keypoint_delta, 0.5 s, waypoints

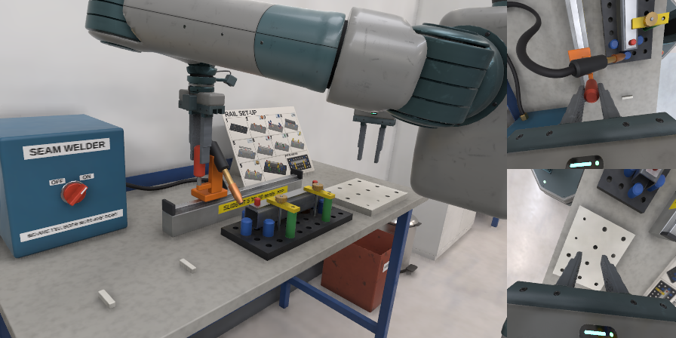R 406 286 1181, 0 100 0, -88 0 47, 44. L -123 243 900, 0 100 0, 70 0 -71, 30. Base. Camera 444, 2 28 96, 100 -6 0

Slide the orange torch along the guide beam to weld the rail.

R500500500 L506500505479500521520500480 B500500500
